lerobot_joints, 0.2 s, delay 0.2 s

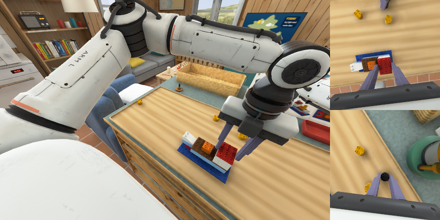R joints 95 3 -103 38 -74 75 -15, 653 -53 28, 13 14 -98, 75 -67 0, 30. L joints 115 12 -101 96 114 -83 78, 399 -4 114, 0 1 -100, -4 -100 -1, 48. Torso joints 275. Base. Camera 138 50 432, 61 45 -65, 59 -80 0
{"right_j1.pos": 94.6, "right_j2.pos": 3.4, "right_j3.pos": -103.0, "right_j4.pos": 38.0, "right_j5.pos": -74.2, "right_j6.pos": 75.1, "right_j7.pos": -15.1, "right_grip.pos": 24, "left_j1.pos": 115.0, "left_j2.pos": 11.8, "left_j3.pos": -101.3, "left_j4.pos": 96.0, "left_j5.pos": 114.0, "left_j6.pos": -82.6, "left_j7.pos": 78.0, "left_grip.pos": 38, "t1.pos": 274.6, "forward.pos": 0.0, "left.pos": 0.0, "turn_left.pos": 0.0}

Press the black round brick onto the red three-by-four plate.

{"right_j1.pos": 94.5, "right_j2.pos": 3.3, "right_j3.pos": -103.0, "right_j4.pos": 37.7, "right_j5.pos": -74.2, "right_j6.pos": 75.2, "right_j7.pos": -15.2, "right_grip.pos": 12, "left_j1.pos": 114.7, "left_j2.pos": 14.3, "left_j3.pos": -99.8, "left_j4.pos": 93.4, "left_j5.pos": 113.8, "left_j6.pos": -86.0, "left_j7.pos": 67.9, "left_grip.pos": 34, "t1.pos": 274.6, "forward.pos": 0.0, "left.pos": 0.0, "turn_left.pos": 0.0}
